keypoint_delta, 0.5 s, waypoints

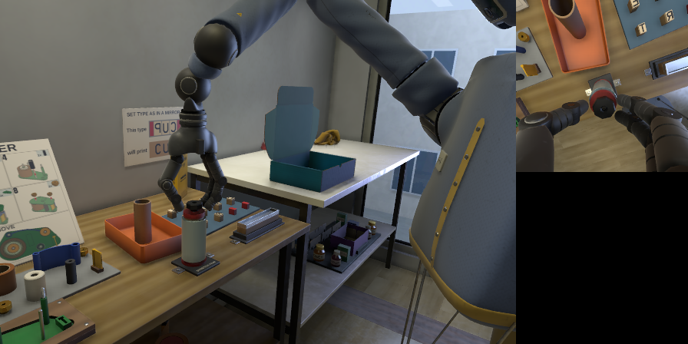R -137 278 788, 1 100 0, 86 -1 51, 45, tips 0 -34 176, 15 33 178, -15 33 178. Camera 438, 1 25 97, 100 -5 0

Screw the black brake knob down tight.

R503500499553499464446500536t500500500i500500500m500500500
